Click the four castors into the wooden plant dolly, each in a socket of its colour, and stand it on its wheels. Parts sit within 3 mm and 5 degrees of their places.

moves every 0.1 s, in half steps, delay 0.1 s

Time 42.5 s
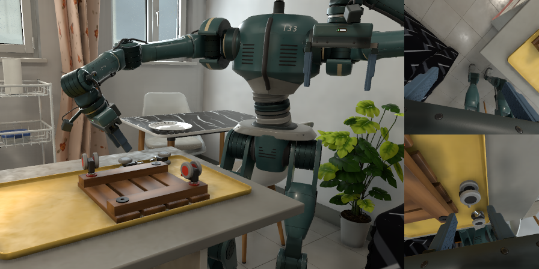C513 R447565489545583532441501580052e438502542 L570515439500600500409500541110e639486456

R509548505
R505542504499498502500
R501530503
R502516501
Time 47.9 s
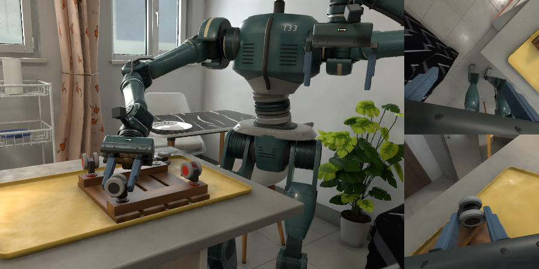C513 R457567419496551414400498504040e446518537 L570514439500600500409500541110e639486456

R500504500504500499500
hold
hold
hold
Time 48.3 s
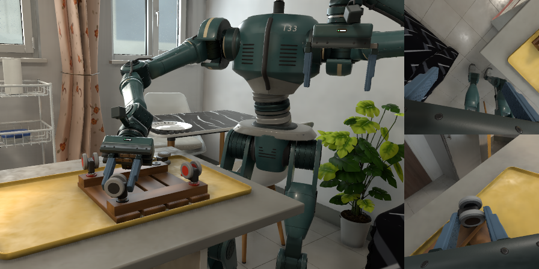C513 R457567419496551414400498504040e446517537 L570515439500600500409500541110e639486456

hold
R499500502506502502500
R499496502
hold
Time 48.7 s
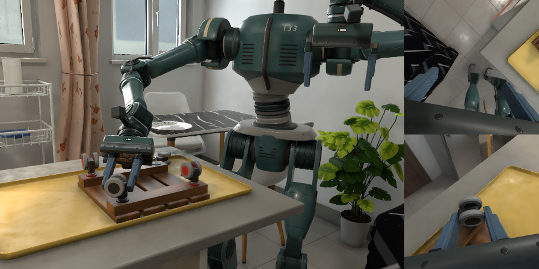C513 R457567419496553415400499504040e446517536 L570515439500600500409500541110e639486456

hold
hold
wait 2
R500500500502500501511
hold
